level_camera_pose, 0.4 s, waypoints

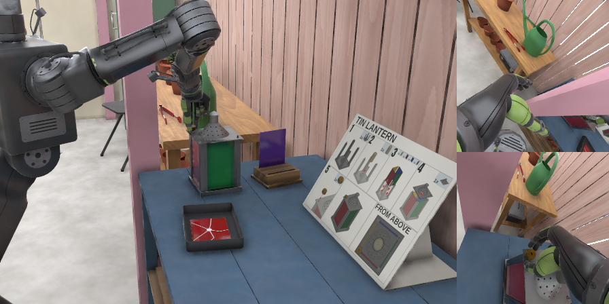R -114 440 1444, 1 100 0, 17 0 99, 32, tips 15 23 124, 24 70 125, 7 70 125, -10 40 62, -22 40 57. L -507 295 1646, 78 46 -42, -26 -37 -89, 96, tips 15 12 123, 21 -106 124, 4 -106 125, -13 -107 122, -28 -104 102. Base. Camera 1427, 0 34 94, 100 0 0
R471610611501600500517500599032t500500500i500500500m500500500r500500500l500500500 L373574662578546458474463411096t500500500i500500500m500500500r500500500l500500500 B500500500

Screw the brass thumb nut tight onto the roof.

R472610611500600500475500597031t500500499m500501500r500500503l501499503 L373574661578546458474464411096
